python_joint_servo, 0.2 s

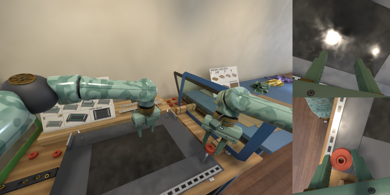R joints 91 60 -76 112 142 -119 -44, 433 -259 174, -19 16 -97, 67 74 -1, 36. L joints 116 10 -104 86 134 -96 129, 502 3 186, 0 1 -100, 45 -90 -1, 50. Torso joints 257. Base. Head 0 30. Camera 191 0 546, 87 0 -50, 0 -100 0
right.servo_j([1.596, 1.043, -1.324, 1.948, 2.487, -2.076, -0.775])
right.gripper.move(0.036)
left.servo_j([2.024, 0.169, -1.817, 1.507, 2.345, -1.676, 2.252])
left.gripper.move(0.050)
torso.move(0.257)
base.move(0.000, 0.000, 0.000)
head.move(0.002, 0.523)

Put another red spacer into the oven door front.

right.servo_j([1.554, 1.045, -1.317, 1.942, 2.440, -2.048, -0.807])
right.gripper.move(0.032)
left.servo_j([2.025, 0.170, -1.817, 1.508, 2.345, -1.676, 2.252])
